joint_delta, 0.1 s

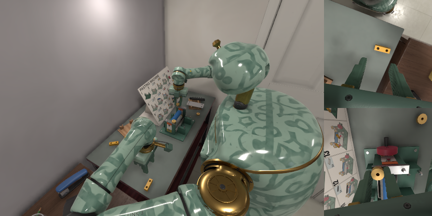R joints 84 70 -72 118 -133 117 90, 435 -331 925, 0 0 -100, -99 -15 0, 23. L joints 95 44 -79 135 133 -121 -43, 356 152 951, 0 0 -100, -8 100 0, 44. Torso joints 261. Base. Camera 125 425 1514, 40 -69 -61, -88 -48 -3

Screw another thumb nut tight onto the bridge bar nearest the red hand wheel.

R519503478498510490322515
